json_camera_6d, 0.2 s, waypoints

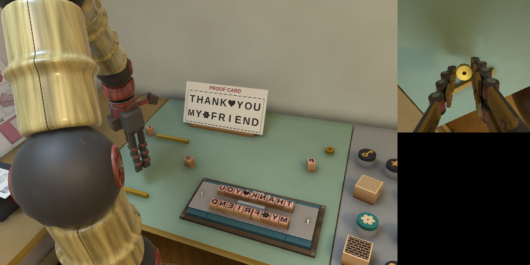R -168 78 957, 10 81 57, 61 40 -68, 23. Base. Camera 675, -11 -81 -57
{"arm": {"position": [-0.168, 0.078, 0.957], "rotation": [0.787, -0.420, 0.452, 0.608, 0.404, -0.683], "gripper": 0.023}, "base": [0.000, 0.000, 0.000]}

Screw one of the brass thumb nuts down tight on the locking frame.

{"arm": {"position": [-0.058, 0.103, 0.900], "rotation": [0.630, -0.504, 0.591, 0.768, 0.289, -0.572], "gripper": 0.018}, "base": [0.000, 0.000, 0.000]}
